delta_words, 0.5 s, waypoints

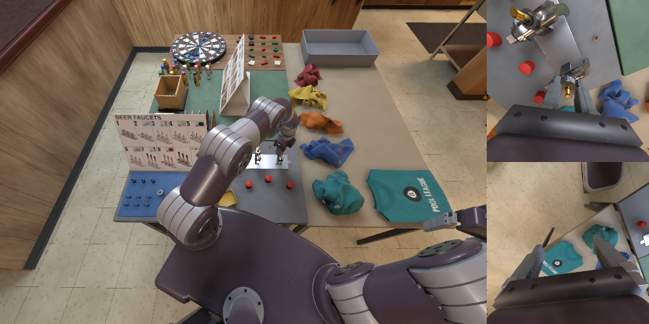R 552 558 95, 0 100 0, -91 0 42, 94. L 180 802 523, 0 100 0, 62 0 78, 29. Base. Head 25 60. Camera 918, 0 87 50, 100 0 0

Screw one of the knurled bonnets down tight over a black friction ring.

R right 0 tipaway 0 L right 0 tipaway 1 cw 61 close 5 B500500500
